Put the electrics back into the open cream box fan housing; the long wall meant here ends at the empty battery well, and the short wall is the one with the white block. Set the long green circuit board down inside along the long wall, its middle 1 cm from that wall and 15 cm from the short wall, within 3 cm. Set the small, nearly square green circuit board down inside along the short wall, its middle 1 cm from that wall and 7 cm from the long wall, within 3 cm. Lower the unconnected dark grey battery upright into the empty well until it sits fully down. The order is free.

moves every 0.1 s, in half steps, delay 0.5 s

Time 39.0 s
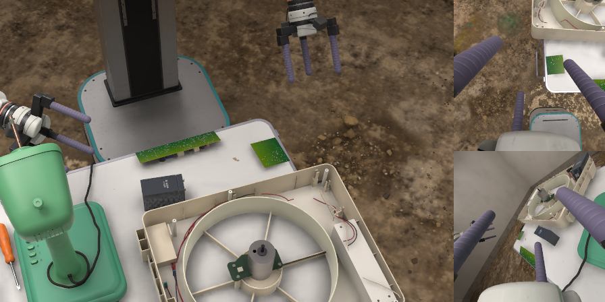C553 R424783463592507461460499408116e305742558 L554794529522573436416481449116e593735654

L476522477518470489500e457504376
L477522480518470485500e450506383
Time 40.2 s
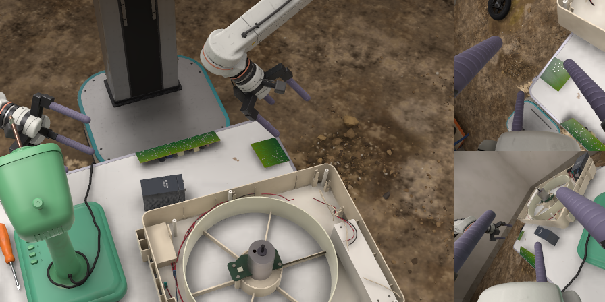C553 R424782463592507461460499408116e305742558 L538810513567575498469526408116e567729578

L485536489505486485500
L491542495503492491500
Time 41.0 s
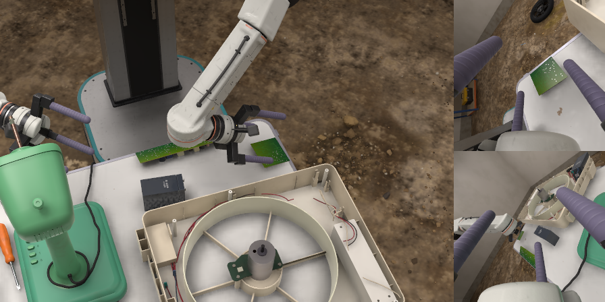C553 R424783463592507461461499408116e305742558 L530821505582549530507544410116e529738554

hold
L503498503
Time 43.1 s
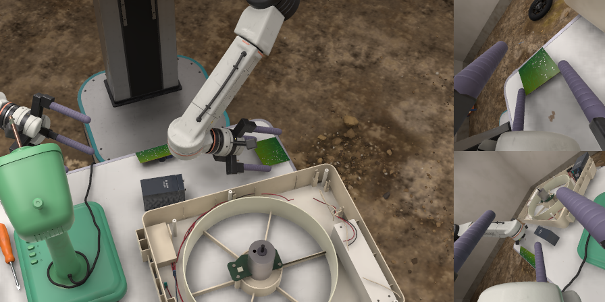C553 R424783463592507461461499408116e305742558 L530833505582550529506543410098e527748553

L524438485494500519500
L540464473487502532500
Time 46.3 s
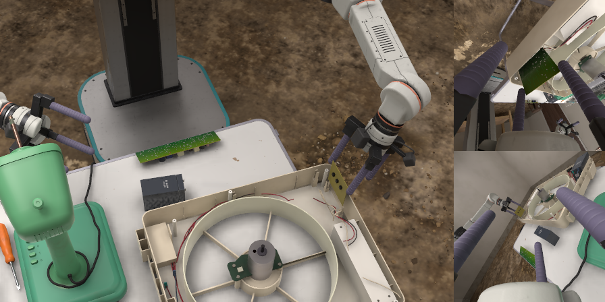C553 R424783463592507461461499408116e305743558 L573816469466592479482472406098e566751577

L501504503
L501510504
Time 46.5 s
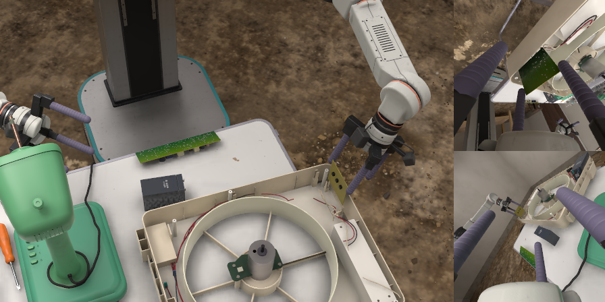C553 R424782463592507461461499408116e305743558 L573816469466592479482472406098e566751577

L499518504
L499524502
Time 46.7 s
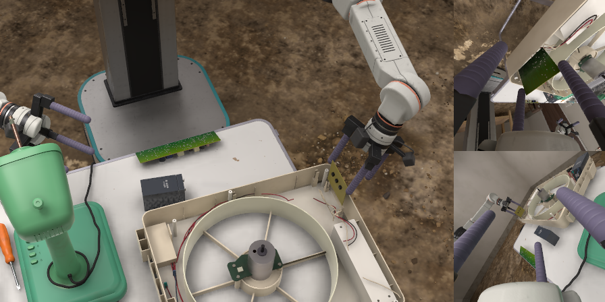C553 R424783463592507461461499408116e305743558 L573816469466592479482472406098e566751577

L499526502
L499526504
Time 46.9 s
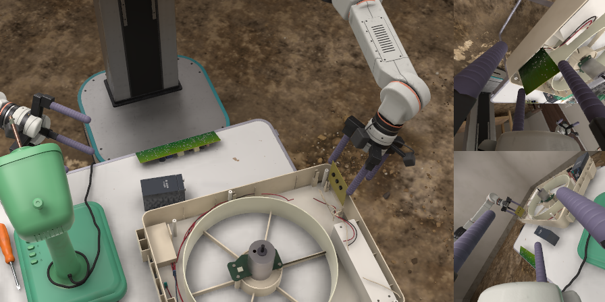C553 R424783463592507461461499408116e305743558 L574816469467592479482472406098e566751577

L499518504
hold
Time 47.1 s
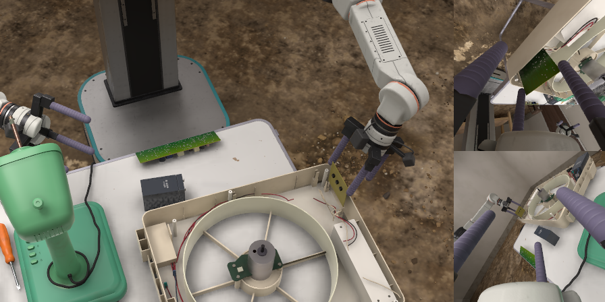C553 R424783463592507461461499408116e305743558 L574817469468592479482472406098e566752577

hold
L501500503499500497510
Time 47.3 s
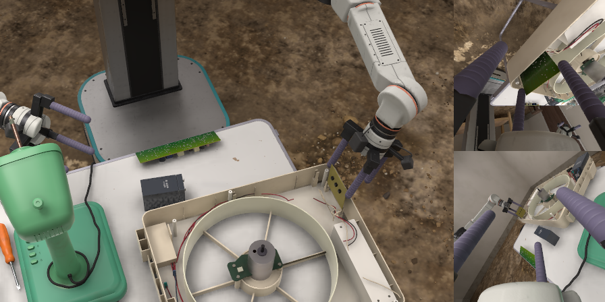C553 R424783463592507461461499408116e305743558 L574820469467592479482472406098e565753576

hold
hold
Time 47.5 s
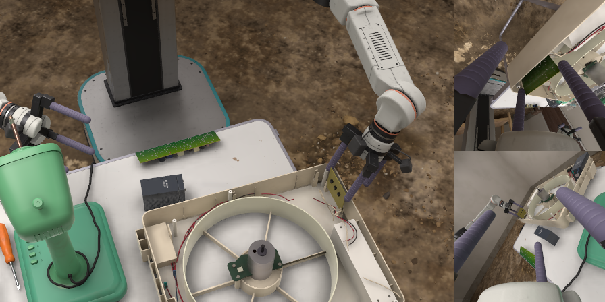C553 R424783463592507461461499408116e305743558 L574824469467592479482472406098e565755576

L501500503500500500500
hold
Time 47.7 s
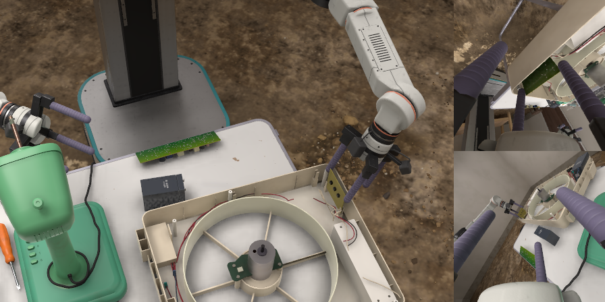C553 R424782463592507461461499408116e305743558 L573824469467592479483472406098e564755576

L501478504
L506452508
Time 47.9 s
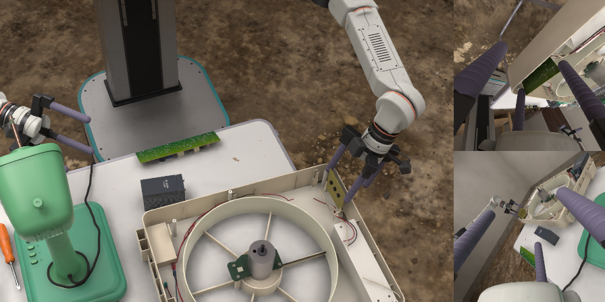C553 R424782463592507461461499408116e305743558 L573824469467592478482472406098e564755576

L507426511
L503412509500502500500
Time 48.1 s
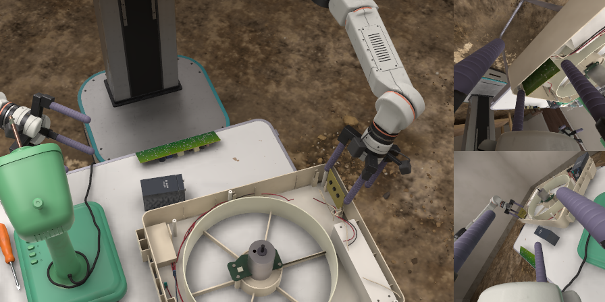C553 R424783463592507461461499408116e305743558 L574825469468592478482472406108e565755576

L485422512496516499500
L467448518493532496500
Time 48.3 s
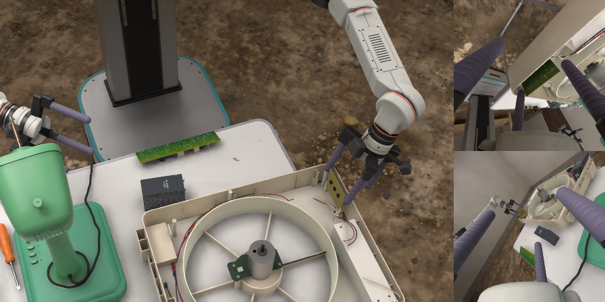C553 R424783463592507461461499408116e305743558 L574825469468592479482472406108e564755576

L448476523491548495500
L434494527488560492500
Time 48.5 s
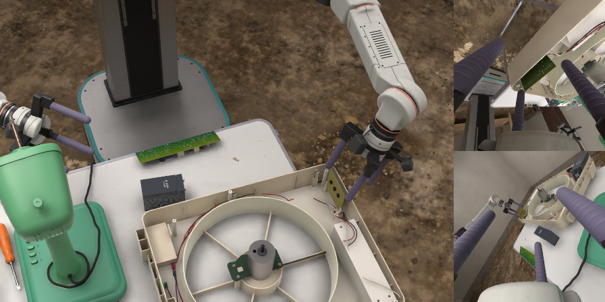C553 R424783463592507461461499408116e305743558 L574820469468592478482472406108e566753577

L427504531486566491500
L429506531488566492500e501506503
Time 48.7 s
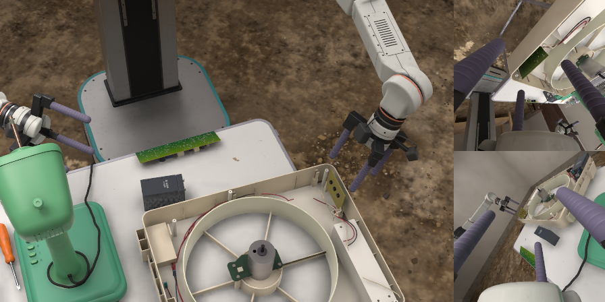C553 R424782463592507461461499408116e305743558 L575810470468592478482472406108e568748578

L429504531488566492500e497508495
L427504531488568492500
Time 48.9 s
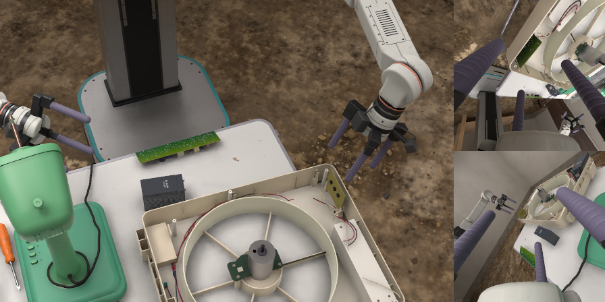C553 R424782463592507461461499408116e305743558 L571804471467592480470469410108e570746581

L429506531487566494500
L429506529487566494500
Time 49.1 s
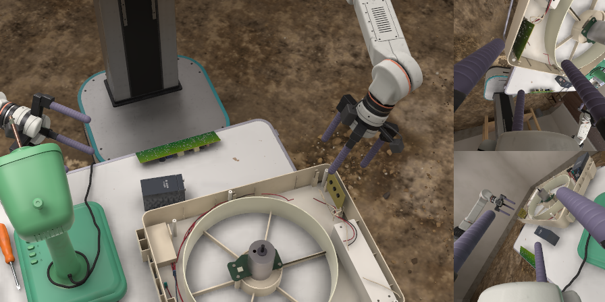C553 R424783463592507461461499408116e305743558 L564804474466592483449467420108e572745583

L431506530487566494500
L431506530487566494500
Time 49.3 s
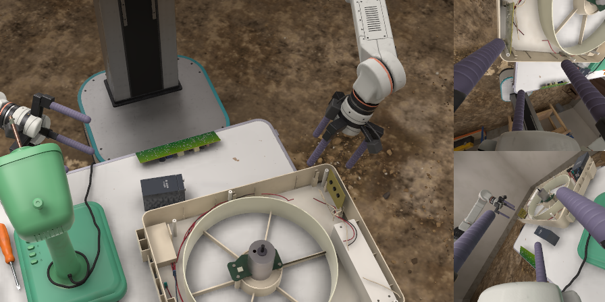C553 R424782463592507461461499408116e305742558 L556804477466593487430466438108e573746584

L432506528487564494500
L432508528489564494497
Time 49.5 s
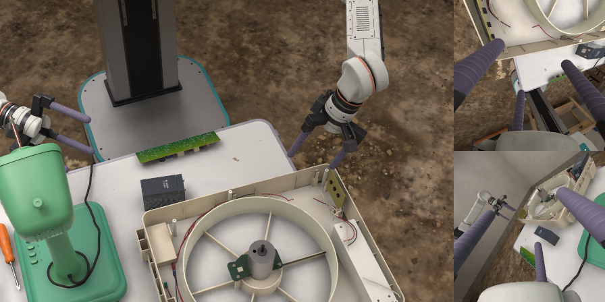C553 R424782463592507461461499408116e305742558 L548805480466594492415466460108e573746584

L432510528491564497500
L434510529491564497495
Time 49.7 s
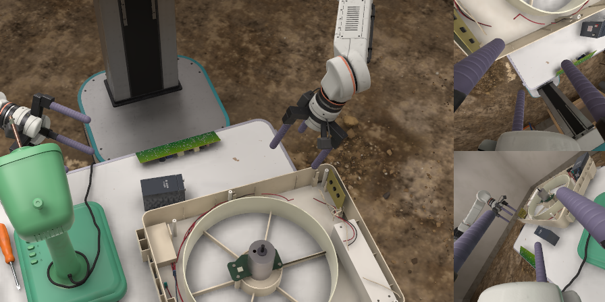C553 R424783463592507461461499408116e305742558 L540806483467594495407467485108e573745584

L434510529491564497500
L434510527490564499497
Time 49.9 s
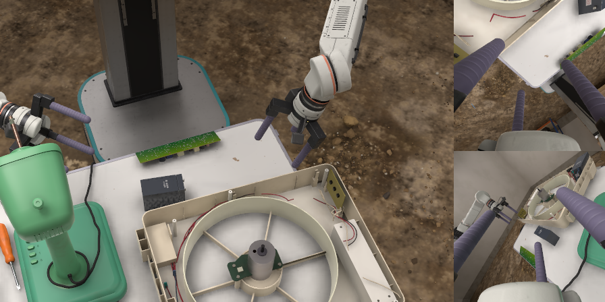C553 R424783463592507461461499408116e305742558 L532807486469595499405470512108e573745584

L436512527492564499500
L436512527492562499497e475506475
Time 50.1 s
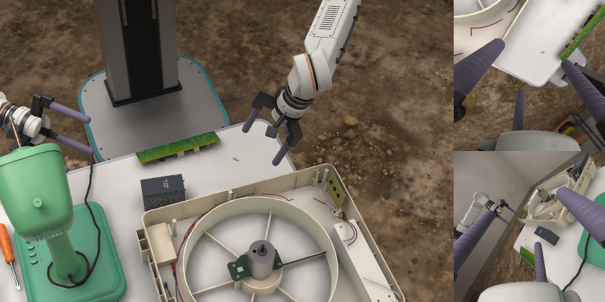C553 R424783463592507461461499408116e305742558 L524808489472596502411473536108e572744582

L436512527492562499500e471502472
L436514527494564500497e468496470
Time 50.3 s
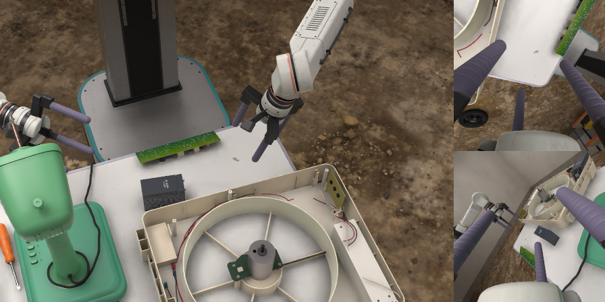C553 R424783463592507461461499408116e305742558 L516809492474596505422476558103e570743580

L435514525494562500500
L435514525494562500497
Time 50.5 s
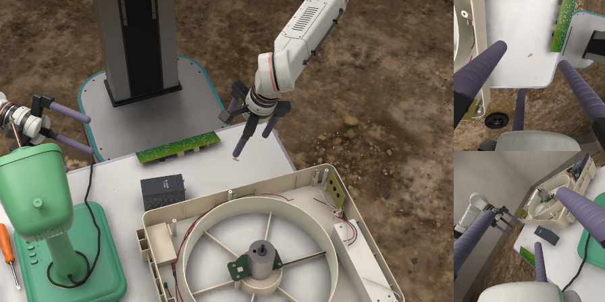C553 R424783463592507461461499408116e305742558 L509811495477597507439479577100e568742578

L437512525492562499500
L439512526492562499500
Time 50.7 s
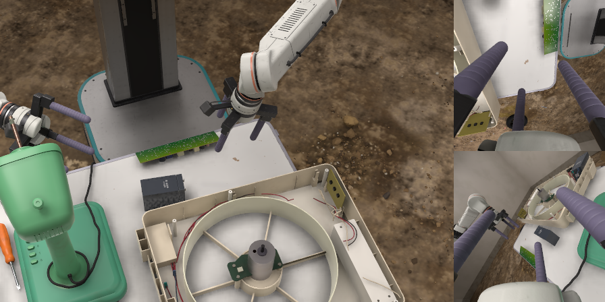C553 R424783463592507461461499408116e305742558 L501812498479597510460482590097e566742576

L439514526494562498500
L439516524494560498497
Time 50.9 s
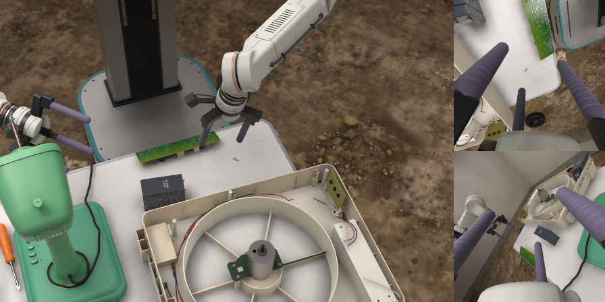C553 R424783463592507461461499408116e305742558 L494814501482598512484485597094e562742573

L452526518496546501500
L473542512497526501500
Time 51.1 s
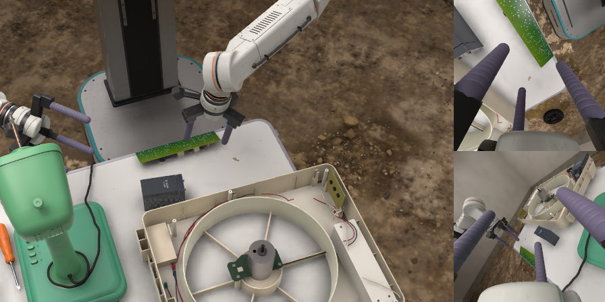C553 R424783463592507461461499408116e305742558 L487816503486598514508487599091e559741569

L491536508497510501500
L499514502
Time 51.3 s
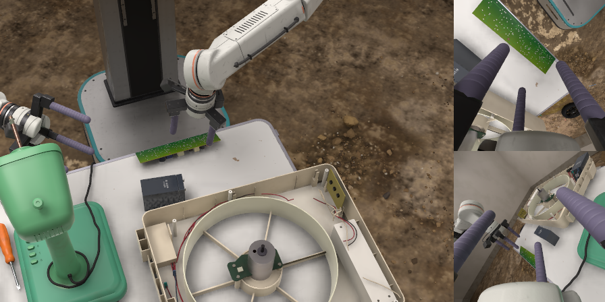C553 R424783463592507461461499408116e305742558 L480818506489598514532490594091e555740566

L501500503500500500500
hold
